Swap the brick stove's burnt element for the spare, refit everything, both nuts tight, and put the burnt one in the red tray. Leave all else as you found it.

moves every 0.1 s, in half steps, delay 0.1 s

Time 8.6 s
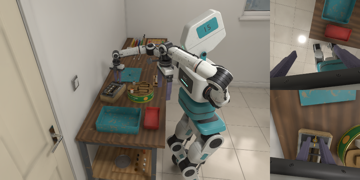C533 R452733655500600500592500461030e527656654 L533659494500600500478500598128e585608442

hold
hold
hold
hold
hold
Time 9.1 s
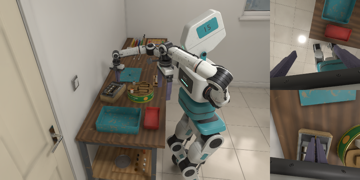C533 R452733655500600500592500461003e527656654 L533659494500600500478500598128e585608442

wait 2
R500500500500462500500e499496498
R500500500500422500500
R500500500500410500500
R500500500500412500500
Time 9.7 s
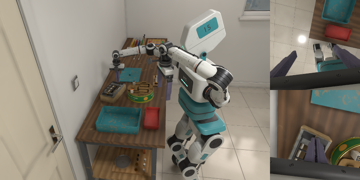C533 R452733655500600500600500498003e527656654 L533659494500600500478500598128e585608442

R498500501500412500500
R498500501500416500540
R498500501501448502540
R498500501501484502540
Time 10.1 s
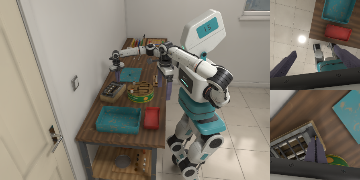C533 R452733655500600500582500557003e527657654 L534659494500600500478500598128e585608442

R498500501500498500540
R500500500500500500530
hold
R502500501
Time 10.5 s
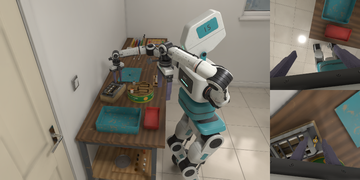C533 R452733655500600500580500559048e527657654 L533659494500600500478500598128e585608442

R513500502
R525500501
R535500491e530488529
R540498488
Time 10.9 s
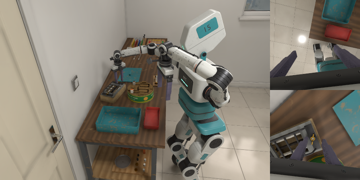C533 R456733655499600500581500559048e530657657 L533659494500600500478500598128e585608442

R541498504
R535500527
R517502541
R495502545
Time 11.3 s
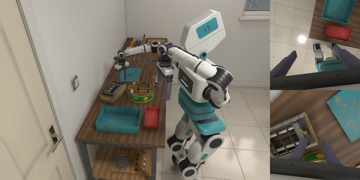C533 R463732657499600500580501559048e538656664 L533659494500600500478500598128e585608442

R479500542
R469500537
R459500517
R455500495
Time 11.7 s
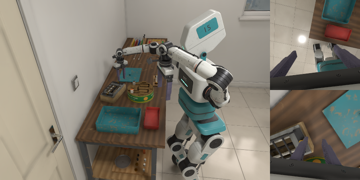C533 R459733665500600499581500559048e534657662 L534659495500600500478500598128e585608442

R465500473
R481500458
R501498456
R519498461
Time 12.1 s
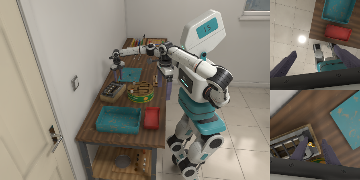C533 R453733659500600500581500559047e527657655 L533659494500600500478500598128e585608442

R534498467
R542500479
R543500504
R537500526
